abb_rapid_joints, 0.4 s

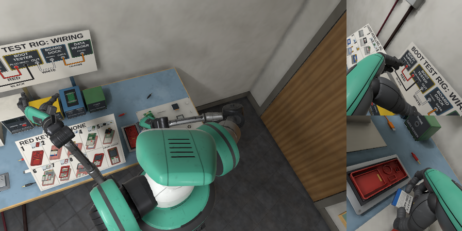R joints 37 58 -74 120 18 -55 58, 388 -140 29, -1 -2 -100, 95 31 -2, 19, tips 17 23 107, 17 69 108, 6 45 62, -10 43 56, -22 42 51. L joints 26 -9 5 133 -11 -76 73, 541 239 460, 86 -44 -27, -47 -88 -4, 96, tips 15 12 123, 21 -106 124, 4 -106 125, -13 -107 122, -28 -104 102. Torso joints 342. Base. Camera -148 215 1326, 36 -36 -86, -56 -82 11
T_ROB_R: MoveAbsJ [37.5,57.7,-74.5,120.0,17.8,-54.8,58.2], vmax, fine, tool0;
T_ROB_R: g_MoveTo 19.4;
T_ROB_R: Set_thumb [16.9,22.7,107.0];
T_ROB_R: Set_index [17.0,68.9,108.0];
T_ROB_R: Set_middle [6.3,45.3,62.4];
T_ROB_R: Set_ring [-10.0,43.2,55.7];
T_ROB_R: Set_little [-22.0,42.3,50.8];
T_ROB_L: MoveAbsJ [26.3,-8.6,5.4,133.2,-11.0,-76.2,73.2], vmax, fine, tool0;
T_ROB_L: g_MoveTo 96.0;
T_ROB_L: Set_thumb [15.1,12.0,123.1];
T_ROB_L: Set_index [21.1,-105.6,124.2];
T_ROB_L: Set_middle [4.0,-106.2,125.3];
T_ROB_L: Set_ring [-12.6,-106.9,121.5];
T_ROB_L: Set_little [-28.1,-104.4,102.2];
Set_torso [341.6];
Set_base [0.0,0.0,0.0];

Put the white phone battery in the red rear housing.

T_ROB_R: MoveAbsJ [53.9,55.1,-88.4,112.6,53.7,-35.1,5.0], vmax, fine, tool0;
T_ROB_R: g_MoveTo 4.3;
T_ROB_R: Set_thumb [16.8,28.2,104.5];
T_ROB_R: Set_index [18.1,61.5,104.7];
T_ROB_R: Set_middle [6.3,44.6,62.9];
T_ROB_R: Set_ring [-10.1,43.4,55.6];
T_ROB_R: Set_little [-21.7,42.3,50.7];
T_ROB_L: MoveAbsJ [26.3,-8.6,5.5,133.1,-10.9,-76.2,73.2], vmax, fine, tool0;
